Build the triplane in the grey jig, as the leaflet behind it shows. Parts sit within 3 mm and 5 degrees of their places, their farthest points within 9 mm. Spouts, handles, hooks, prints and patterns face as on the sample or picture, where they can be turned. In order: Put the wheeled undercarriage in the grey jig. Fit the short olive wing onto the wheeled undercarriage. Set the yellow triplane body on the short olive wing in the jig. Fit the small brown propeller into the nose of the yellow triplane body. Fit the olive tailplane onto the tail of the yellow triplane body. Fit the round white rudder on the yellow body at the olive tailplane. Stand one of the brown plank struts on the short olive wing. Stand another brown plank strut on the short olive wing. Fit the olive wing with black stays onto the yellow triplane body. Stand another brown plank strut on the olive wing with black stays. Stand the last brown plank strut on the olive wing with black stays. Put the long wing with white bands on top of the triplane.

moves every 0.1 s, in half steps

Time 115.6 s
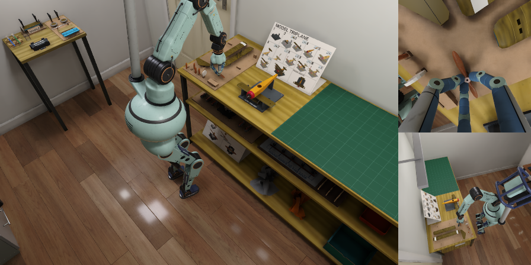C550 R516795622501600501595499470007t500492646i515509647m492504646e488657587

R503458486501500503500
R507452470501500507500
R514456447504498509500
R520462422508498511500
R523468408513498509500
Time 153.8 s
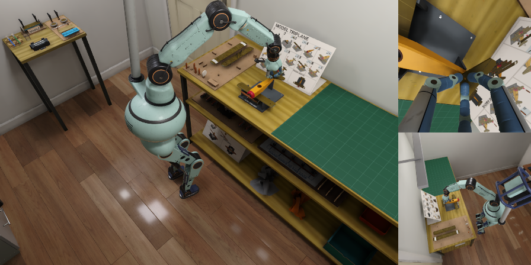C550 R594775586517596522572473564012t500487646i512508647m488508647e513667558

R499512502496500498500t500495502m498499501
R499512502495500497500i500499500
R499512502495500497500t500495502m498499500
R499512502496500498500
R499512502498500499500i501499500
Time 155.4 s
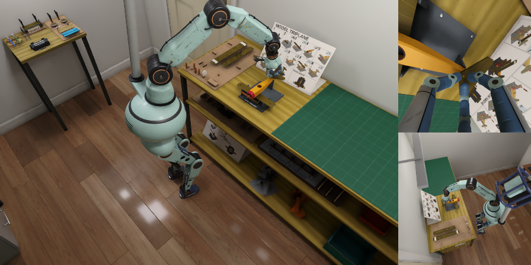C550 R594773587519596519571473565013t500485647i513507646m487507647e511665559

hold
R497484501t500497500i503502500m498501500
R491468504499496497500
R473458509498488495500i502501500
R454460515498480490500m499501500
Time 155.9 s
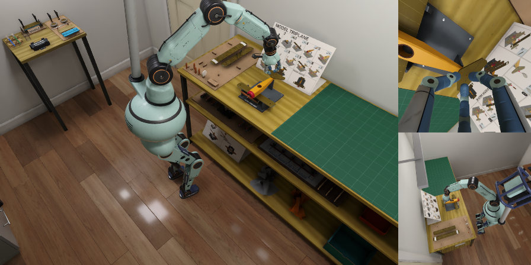C550 R590766588521596519566471569018t500482647i515509646m485508647e507660559

R434466522495472488500
R424474526493468487500
R418484528493466487500
R416492527492464489500
R416496528491464491500
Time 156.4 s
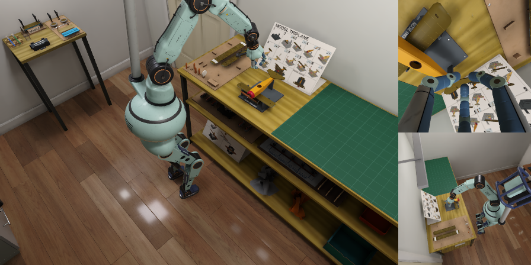C550 R569761595527594520538470588019t500482647i515509646m485509647e491647560

R416498528490464493500
R416500528489462495500
R416504528490462497500
R416506528489464499500
R415508530489464499500
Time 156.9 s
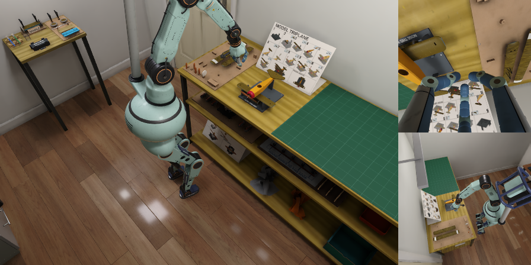C550 R548761602525595520507478597019t500482647i515509646m485509647e478640560

R417508529489464499500
R416512528488462501500
R417514529489462503500
R417514529488464505500
R420516529487464507500
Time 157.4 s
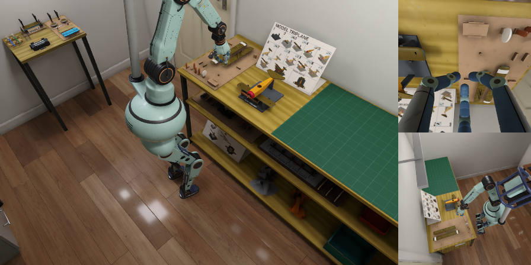C550 R522765611517597516470489595019t500482647i515509646m485509647e471638562

R421520527487464507500
R423524528486466509500
R423526528486466511500
R425532527487466511500
R429540524487468511500
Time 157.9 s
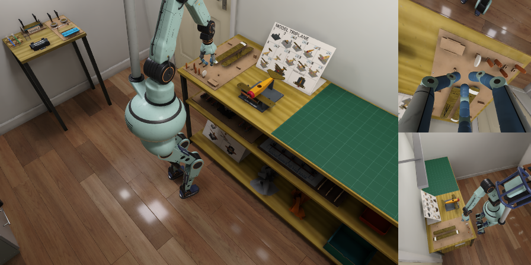C550 R501773618505600507442497581019t500482647i515509646m485509647e470639569

R441548519488474510500
R456554516489480508500
R475548510
R491534504499496502500
R500518500
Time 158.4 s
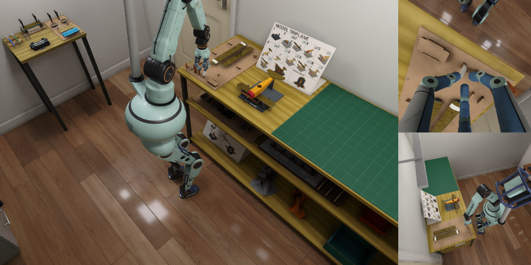C550 R493784620500600501432499573019t500482647i515509646m485509647e473646581

hold
hold
hold
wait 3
R500510500
R498522499500502500500
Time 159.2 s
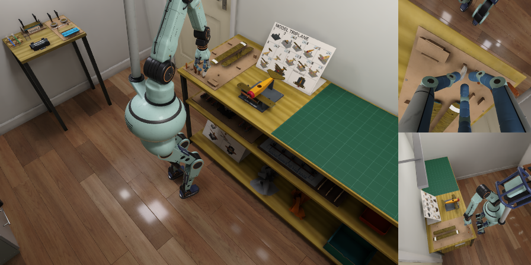C550 R493786620500600502432499574019t500482647i515509646m485509647e474647582

R500530500
R500532500
R500526500
R500518500
hold
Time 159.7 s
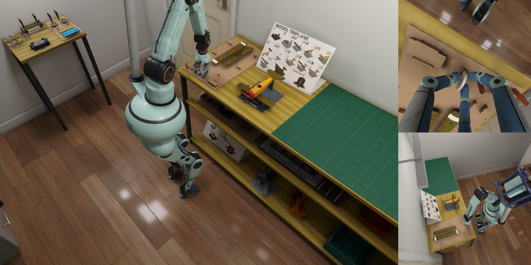C550 R493793620500600501433499574019t500482647i515509646m485509647e477651587

R500502500
Rt500505500i496498500m505497500
hold
Rt500505500i496498500m505497500
Rt500505500i496498500m505497500
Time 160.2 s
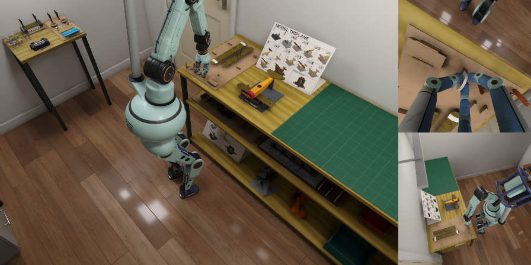C550 R493793620500600501433499574009t500487647i511507647m490506647e477651587

Rt500501500i496497500m505497500
Ri496497500m501499499
Ri495497500
Ri495496499
Rt500504498i497498498m504497498
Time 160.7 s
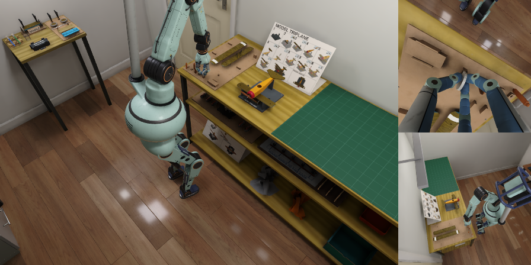C550 R493793620500600501433499574005t500487647i507505647m491506647e477651587

Rt500508497i495496496m508495496
Rt500510495i492494494m511493494
hold
Rm508494495
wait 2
R500486500
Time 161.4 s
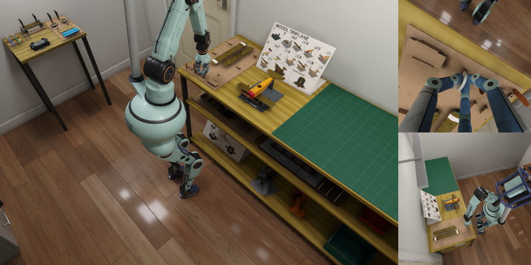C550 R493793620500600501433499574002t500488647i506505646m494505646e477651587

R502470501
R510456498m507493496
R523448494
R548448489497500501500
R571452485496500503500
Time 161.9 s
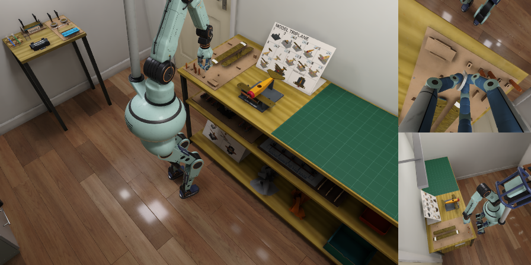C550 R498781619500600501433499574002t500488647i506504646m494505646e474645579

R587456480496500503500
R597460478497500501500
R604466477497500501500
R602472476497502501500
R605474475
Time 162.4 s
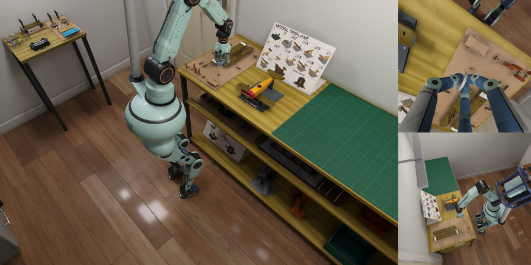C550 R524771613498600499433500574002t500488647i506504646m494504646e481646573

R608476474
R605476475i492493494m506493495
R606478474
R605480475
R608480474
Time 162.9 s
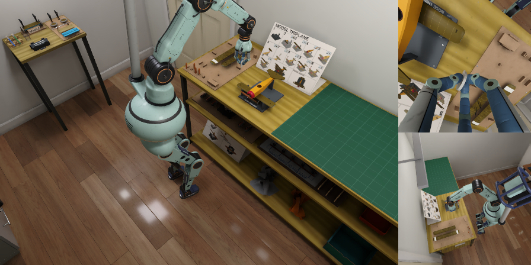C550 R554764606498600499433500574002t500488647i506504646m494504646e493652570

R606482474
R609484473501502498500
R606486474
R606490474502502496500
R601496474501500494500
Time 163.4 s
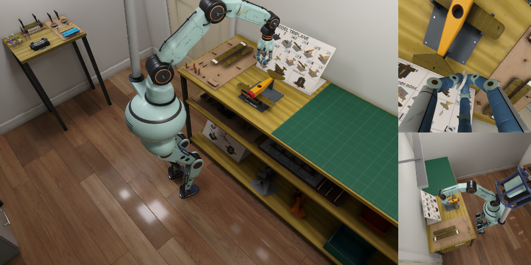C550 R580760600498600499434500575002t500488647i506504646m494504646e509666569

R595504477501500494500
R574518482
R549530487502500496500
R526532493
R510528498
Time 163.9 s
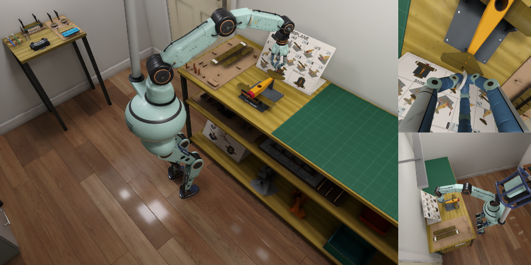C550 R600765594501600500434501575002t500488647i506504646m494504646e519681567

R502518501
Ri493493495m505493496
R500500500
hold
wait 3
R498502499498498495500
